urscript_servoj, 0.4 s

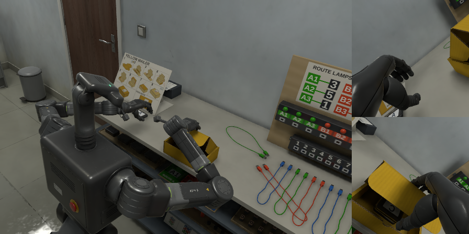R joints 70 24 -58 116 26 -91 58, 525 -28 1014, 32 7 -94, 93 18 33, 89, tips 15 -3 125, 21 101 126, 4 101 125, -13 98 122, -28 99 105. L joints 51 69 -50 129 22 -49 61, 519 242 1001, 56 -12 -82, -81 16 -57, 42, tips 15 -19 124, 21 -75 125, 4 -75 125, -12 -76 122, -28 -78 109. Torso joints 262. Base. Camera -350 -652 1805, 66 52 -54, 66 -75 7
servoj([1.2270, 0.4192, -1.0206, 2.0187, 0.4570, -1.5947, 1.0048]) # right
rq_move(17) # right
set_thumb([0.015, -0.003, 0.125]) # right
set_index([0.021, 0.101, 0.126]) # right
set_middle([0.004, 0.101, 0.125]) # right
set_ring([-0.013, 0.098, 0.122]) # right
set_little([-0.028, 0.099, 0.105]) # right
servoj([0.8948, 1.2125, -0.8649, 2.2455, 0.3892, -0.8536, 1.0610]) # left
rq_move(144) # left
set_thumb([0.015, -0.019, 0.124]) # left
set_index([0.021, -0.075, 0.125]) # left
set_middle([0.004, -0.075, 0.125]) # left
set_ring([-0.012, -0.076, 0.122]) # left
set_little([-0.028, -0.078, 0.109]) # left
set_torso([0.262])
set_base([0.000, 0.000, 0.0000])

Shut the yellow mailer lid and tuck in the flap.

servoj([1.2681, 0.3772, -0.9861, 1.9432, 0.6037, -1.6859, 0.9635]) # right
rq_move(133) # right
set_thumb([0.015, 0.025, 0.126]) # right
set_index([0.021, 0.085, 0.128]) # right
set_middle([0.004, 0.093, 0.125]) # right
set_ring([-0.013, 0.096, 0.122]) # right
set_little([-0.028, 0.097, 0.106]) # right
servoj([0.8956, 1.2120, -0.8648, 2.2469, 0.3888, -0.8555, 1.0611]) # left
rq_move(143) # left
set_thumb([0.015, -0.018, 0.124]) # left
set_index([0.021, -0.076, 0.125]) # left
set_ring([-0.012, -0.077, 0.122]) # left
set_little([-0.027, -0.077, 0.109]) # left
set_base([0.000, 0.000, 0.0002])
